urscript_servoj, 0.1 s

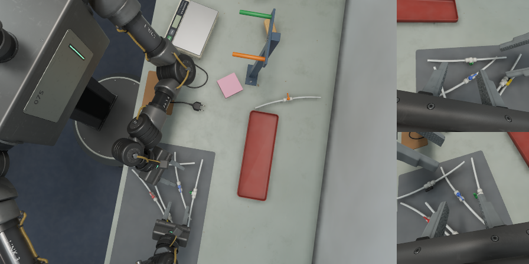R joints 90 42 -122 87 -26 39 -135, 531 -203 111, -15 71 -68, 98 21 1, 50. L joints 43 -5 -77 103 -12 -105 -94, 478 -106 133, 72 -4 -70, -5 -100 1, 50. Torso joints 798. Base. Camera 523 -44 1175, -4 10 -99, 90 43 1
servoj([1.5690, 0.7299, -2.1372, 1.5101, -0.4583, 0.6783, -2.3617]) # right
rq_move(139) # right
servoj([0.7549, -0.0802, -1.3360, 1.8015, -0.2091, -1.8370, -1.6329]) # left
rq_move(138) # left
set_torso([0.798])
set_base([0.000, 0.000, 0.0000])

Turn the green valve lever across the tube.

servoj([1.6296, 0.7944, -2.1388, 1.6056, -0.4946, 0.6695, -2.3497]) # right
servoj([0.7388, -0.0790, -1.3047, 1.9051, -0.1990, -1.9397, -1.6804]) # left
set_base([0.000, 0.000, 0.0004])
